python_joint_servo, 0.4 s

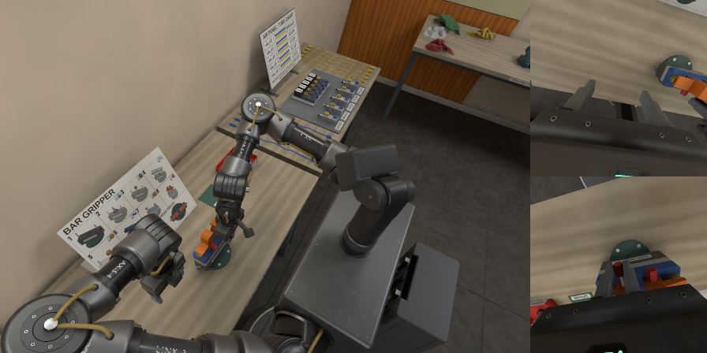R joints 102 4 -110 117 -68 2 20, 397 -42 935, 0 0 -100, -4 100 0, 17. L joints 118 31 -114 129 -68 13 8, 422 210 1028, 0 0 -100, 3 -100 0, 79. Torso joints 755. Base. Camera 103 384 1886, 26 -59 -76, -86 -50 9
right.servo_j([1.775, 0.066, -1.912, 2.050, -1.185, 0.034, 0.347])
right.gripper.move(0.017)
left.servo_j([2.064, 0.541, -1.993, 2.255, -1.189, 0.225, 0.132])
left.gripper.move(0.079)
torso.move(0.755)
base.move(0.000, 0.000, 0.000)

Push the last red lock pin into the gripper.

right.servo_j([1.774, 0.071, -1.916, 2.012, -1.184, 0.046, 0.307])
right.gripper.move(0.010)
